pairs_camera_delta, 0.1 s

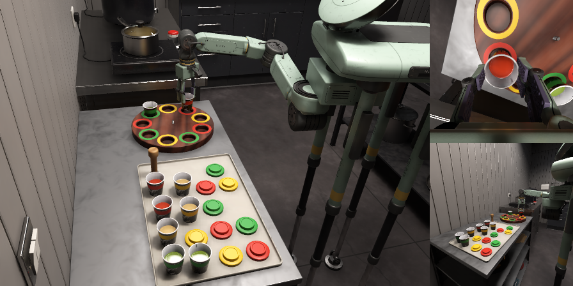R -119 -203 1602, -4 82 57, -74 36 -57, 51. Base. Camera 1657, 5 -82 -57

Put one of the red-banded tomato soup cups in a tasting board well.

position x=+0 y=-1 z=+5 rotation rx=+0.2 ry=+0.1 rz=+0.1 grip=-5 | base forward=+0 left=+0 turn_left=+0.0
